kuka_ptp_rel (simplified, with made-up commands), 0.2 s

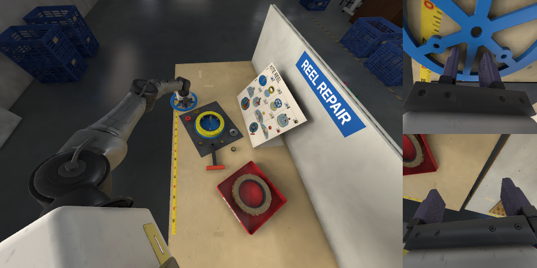R joints 104 72 -94 125 99 -95 53, 400 -340 361, 0 0 -100, 0 -100 0, 94. L joints 62 53 -97 35 106 -59 -130, 513 645 14, 0 0 -100, 94 -33 0, 34. Torso joints 409. Head 52 60. Camera 200 52 741, 30 39 -87, 79 -61 0

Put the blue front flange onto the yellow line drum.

R: PTP_REL {A1 0.01, A2 -0.02, A3 0.01, A4 -0.05, A5 0.00, A6 -0.01, A7 -0.03}
L: PTP_REL {A1 0.01, A2 -0.14, A3 0.06, A4 -0.26, A5 0.03, A6 -0.08, A7 -0.09}
L: GRIP(0.2)
